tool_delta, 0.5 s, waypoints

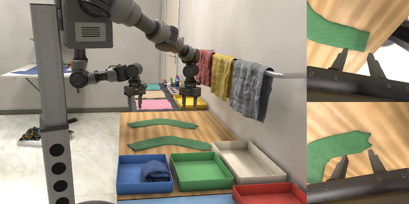R 203 426 1365, 0 100 0, 88 0 -47, 50. L -98 426 1375, 0 100 0, -88 0 -47, 49. Base. Camera 537, 0 28 96, 100 -1 0

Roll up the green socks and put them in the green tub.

R501500595500500500501 L500500595500500500500 B500500500
